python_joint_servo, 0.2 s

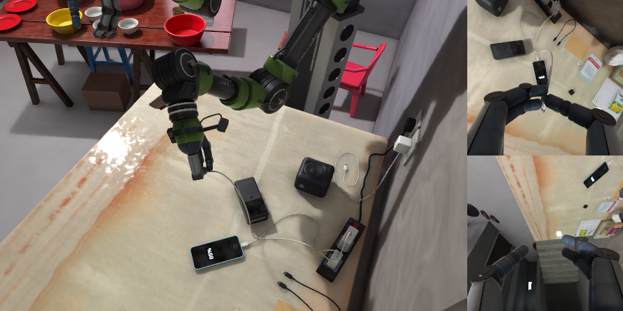R joints -34 67 78 -47 -108 -103, 715 106 1358, 48 25 -84, -49 87 -2, 52, tips 0 -35 145, 12 34 146, -12 34 147. L joints 7 35 98 -47 -98 -156, 621 416 1122, -11 30 -95, 53 83 20, 0, tips 0 8 126, 12 -5 132, -12 -11 132. Torso joints 658. Base. Camera 811 827 1752, -34 -52 -78, -85 53 1
right.servo_j([-0.600, 1.167, 1.368, -0.814, -1.890, -1.796])
right.gripper.move(0.052)
right.move_thumb(0.000, -0.035, 0.145)
right.move_index(0.012, 0.034, 0.146)
right.move_middle(-0.012, 0.034, 0.147)
left.servo_j([0.129, 0.619, 1.703, -0.821, -1.715, -2.723])
left.gripper.move(0.000)
left.move_thumb(0.000, 0.008, 0.126)
left.move_index(0.012, -0.005, 0.132)
left.move_middle(-0.012, -0.011, 0.132)
torso.move(0.658)
base.move(0.000, 0.000, 0.000)

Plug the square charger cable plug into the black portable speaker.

right.servo_j([-0.587, 1.172, 1.340, -0.798, -1.875, -1.784])
right.move_thumb(0.000, -0.035, 0.146)
right.move_middle(-0.012, 0.034, 0.146)
left.servo_j([0.123, 0.630, 1.671, -0.824, -1.707, -2.710])
left.move_thumb(0.000, 0.002, 0.123)
left.move_index(0.012, 0.004, 0.126)
left.move_middle(-0.012, -0.003, 0.126)
base.move(-0.046, 0.011, 0.031)
